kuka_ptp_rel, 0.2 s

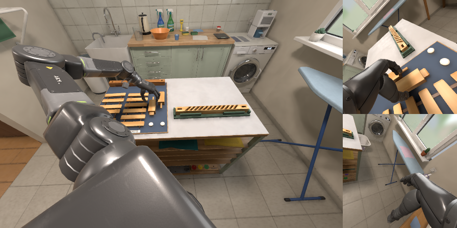R joints 3 81 47 119 89 -103 23, 315 -438 1194, 0 0 -100, 100 0 0, 96, tips 15 -12 123, 21 106 124, 4 106 125, -13 107 122, -28 104 102. L joints 37 103 -64 89 145 -48 -80, 316 556 929, 0 -1 -100, -77 64 -1, 58, tips 15 -10 124, 24 -83 125, 7 -83 125, -10 -40 66, -21 -39 59. Torso joints 323. Base. Head 48 48. Camera 52 59 1412, 43 50 -75, 74 -67 -1

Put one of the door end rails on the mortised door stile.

L: PTP_REL {A1 -0.06, A2 -0.27, A3 0.22, A4 -0.16, A5 -0.27, A6 -0.01, A7 0.24}
